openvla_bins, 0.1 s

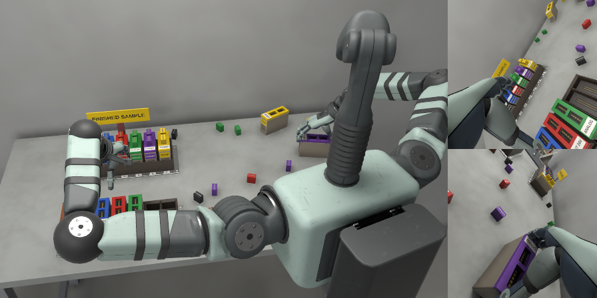R 308 -28 1523, 1 76 65, -99 -6 8, 81, tips 13 -20 98, 18 96 100, 3 94 103, -10 95 100. L -274 58 1175, 1 76 65, -11 64 -76, 81, tips 13 27 93, 18 -105 93, 4 -106 95, -11 -106 91. Base. Camera 1873, 0 -77 -64

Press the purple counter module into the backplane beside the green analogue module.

128 128 128 128 128 128 255 128 128 128 128 126 129 128 128 128 128 128 128 128 128 128 128 128 128 255 128 128 128 128 128 128 128 128 128 128 128 128 128 128 128
